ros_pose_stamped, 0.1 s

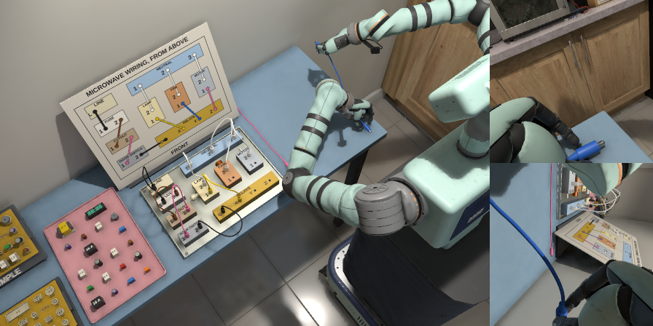R 608 -48 175, 77 0 -64, 0 100 0, 1, tips 13 30 104, 13 49 105, 5 38 53. L 368 -49 17, -42 0 -91, 0 100 0, 12, tips 13 -22 105, 12 -56 106, 6 -37 62. Base. Camera -118 674 1289, 42 -23 -88, -58 -81 -6
right_pose: {position: {x: 0.6081, y: -0.0476, z: 0.1752}, orientation: {x: -0.002, y: 0.906, z: -0.001, w: 0.424}}
right_gripper: {position: 0.0010}
right_thumb: {thumb_x: 0.0127, thumb_y: 0.0298, thumb_z: 0.1040}
right_index: {index_x: 0.0134, index_y: 0.0486, index_z: 0.1050}
right_middle: {middle_x: 0.0052, middle_y: 0.0382, middle_z: 0.0532}
left_pose: {position: {x: 0.3679, y: -0.0485, z: 0.0173}, orientation: {x: 0.002, y: -0.976, z: 0.000, w: 0.217}}
left_gripper: {position: 0.0119}
left_thumb: {thumb_x: 0.0131, thumb_y: -0.0221, thumb_z: 0.1047}
left_index: {index_x: 0.0125, index_y: -0.0564, index_z: 0.1056}
left_middle: {middle_x: 0.0056, middle_y: -0.0370, middle_z: 0.0620}
base: {forward: 0.0000, left: 0.0000, turn_left: 0.000}

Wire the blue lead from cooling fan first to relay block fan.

right_pose: {position: {x: 0.5791, y: -0.0475, z: 0.2120}, orientation: {x: -0.002, y: 0.907, z: -0.001, w: 0.421}}
right_gripper: {position: 0.0000}
right_thumb: {thumb_x: 0.0139, thumb_y: 0.0422, thumb_z: 0.0996}
right_index: {index_x: 0.0155, index_y: 0.0362, index_z: 0.1000}
right_middle: {middle_x: 0.0051, middle_y: 0.0377, middle_z: 0.0534}
left_pose: {position: {x: 0.3678, y: -0.0486, z: 0.0172}, orientation: {x: 0.002, y: -0.976, z: 0.001, w: 0.216}}
left_gripper: {position: 0.0118}
left_thumb: {thumb_x: 0.0131, thumb_y: -0.0215, thumb_z: 0.1047}
left_index: {index_x: 0.0124, index_y: -0.0563, index_z: 0.1056}
left_middle: {middle_x: 0.0056, middle_y: -0.0370, middle_z: 0.0617}
base: {forward: 0.0000, left: -0.0001, turn_left: 0.000}
